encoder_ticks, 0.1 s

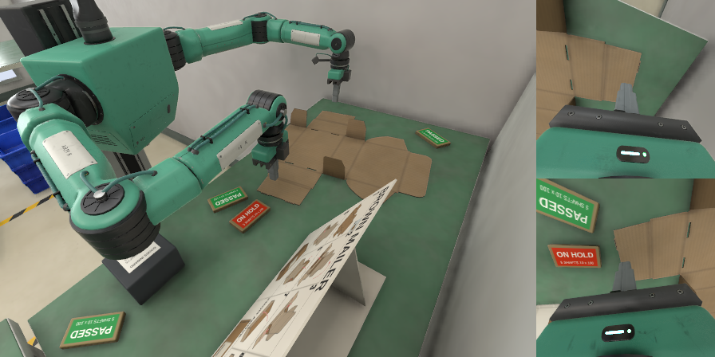R joints 84 32 -84 104 86 -91 85, 559 -89 854, 1 5 -100, 22 97 5, 0. L joints 91 53 -93 78 94 -87 11, 672 417 856, -1 -5 -100, 22 97 -5, 0. Torso joints 514. Base. Camera 741 -627 1339, -26 71 -66, 95 29 -7
3005,2410,1092,3233,3025,1010,3012,0,3086,2656,989,2930,3117,1054,2178,0,514,0,0,2048

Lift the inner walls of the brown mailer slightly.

3008,2436,1068,3196,3017,1013,2951,0,3073,2608,981,2823,3092,1071,2119,0,515,0,0,2048
